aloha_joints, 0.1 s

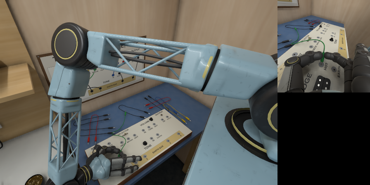R joints -7 85 30 103 -72 96 -82, 468 45 74, -13 -93 -35, -99 10 12, 3, tips 0 -15 158, 30 107 171, 0 11 161, -30 94 176. Torso joints 774. Base. Camera 182 341 724, 44 -68 -59, -84 -55 2
[-0.118, 1.478, 0.516, 1.795, -1.262, 1.672, -1.435, 0.02, 0.000, -0.015, 0.158, 0.030, 0.107, 0.171, 0.000, 0.011, 0.161, -0.030, 0.094, 0.176, 0.774, 0.000, 0.000, 0.000]

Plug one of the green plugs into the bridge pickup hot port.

[-0.121, 1.478, 0.518, 1.792, -1.259, 1.673, -1.435, 0.00, 0.000, -0.005, 0.152, 0.030, 0.108, 0.171, 0.000, -0.005, 0.151, -0.030, 0.094, 0.176, 0.774, 0.000, 0.000, 0.000]
